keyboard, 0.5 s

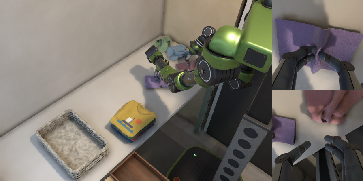R 384 1088 1313, 0 100 0, 96 0 29, 32, tips 0 -25 146, 12 24 147, -12 24 147. L 179 1194 1275, -1 100 0, 100 1 9, 4, tips 0 10 142, 12 -11 145, -12 -12 145. Base. Camera 2050, 1 72 70, 100 -1 0

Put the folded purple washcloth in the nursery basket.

R> x1 L> a5 r58 s2 q5 l1 x4
